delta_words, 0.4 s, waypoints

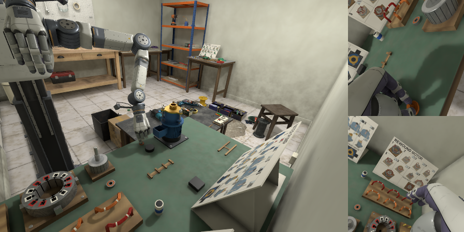R -354 108 462, 1 100 0, 59 0 -81, 96, tips 15 -12 123, 21 106 124, 4 106 125, -13 107 122, -28 104 102. L -137 512 660, 13 99 3, -23 0 97, 0, tips 15 -36 124, 16 -56 126, 6 -44 68, -10 -41 60, -21 -40 55. Base. Camera 537, 3 48 88, 100 -6 0

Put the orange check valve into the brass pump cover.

R right 0r500500500 L right 55 up 132 near 21 ccw 5t501493498i501506498m500500499r500500500l500500500 B500500500
